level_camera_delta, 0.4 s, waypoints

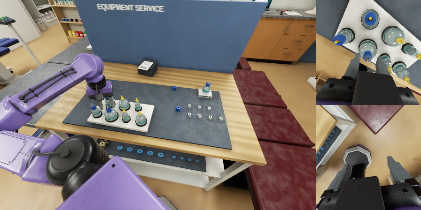R 457 355 -10, 0 100 0, 71 0 -71, 94. L -239 443 402, 0 100 1, 98 0 21, 42. Base. Head 41 48. Camera 567, 0 74 67, 100 0 0

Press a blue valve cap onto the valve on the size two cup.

R500500500 L654474528499522501500 B500500500
